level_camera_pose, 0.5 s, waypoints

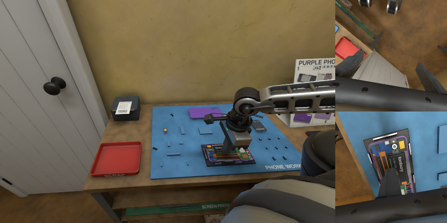R 207 426 307, 0 100 0, -5 0 100, 0. L -272 172 42, 0 100 0, -82 0 -57, 110. Base. Head -35 39. Camera 478, 0 64 77, 100 0 0
R552607327500600500495500600000 L432543260500600500418500443110 B500500500 E500500

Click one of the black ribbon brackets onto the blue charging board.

R537604347500600500482500598033 E501500
